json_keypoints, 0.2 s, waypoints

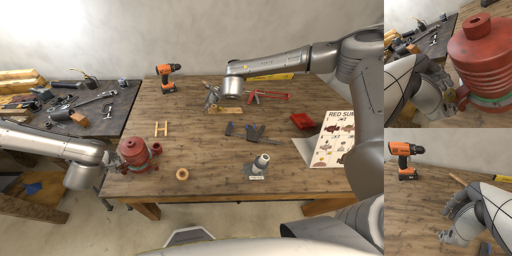R 711 -172 202, 15 39 -91, 93 -36 0, 31, tips 15 27 134, 25 74 136, 7 74 135, -11 43 71. L 469 287 86, 8 -13 -99, -93 -37 -3, 34, tips 15 -26 133, 26 -76 135, 7 -77 135, -11 -43 67. Base. Camera 134 -11 689, 65 -9 -76, -14 -99 0
{"right": {"points": [692.4, -219.1, 311.0, 686.6, -162.9, 202.0, 734.6, -181.4, 202.1], "thumb": [14.6, 26.6, 134.5], "index": [25.5, 74.1, 135.6], "middle": [6.9, 74.4, 134.9], "ring": [-10.6, 43.1, 71.0]}, "left": {"points": [459.4, 303.0, 204.3, 444.3, 276.8, 85.1, 494.6, 297.2, 86.6], "thumb": [14.6, -25.8, 133.4], "index": [25.7, -76.0, 135.2], "middle": [6.9, -76.6, 134.7], "ring": [-10.6, -43.4, 66.5]}, "base": [0.0, 0.0, 0.000]}

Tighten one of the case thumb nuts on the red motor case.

{"right": {"points": [692.2, -218.5, 311.3, 686.5, -162.4, 202.3, 734.4, -180.8, 202.4], "thumb": [14.7, 25.9, 134.5], "index": [25.6, 74.4, 135.6], "middle": [6.7, 74.8, 135.0], "ring": [-10.7, 43.1, 70.9]}, "left": {"points": [459.2, 303.6, 204.4, 445.3, 277.7, 85.2, 493.4, 297.1, 86.6], "thumb": [14.7, -26.6, 134.4], "index": [25.8, -74.3, 135.5], "middle": [7.1, -75.2, 135.3], "ring": [-10.6, -43.3, 70.2]}}
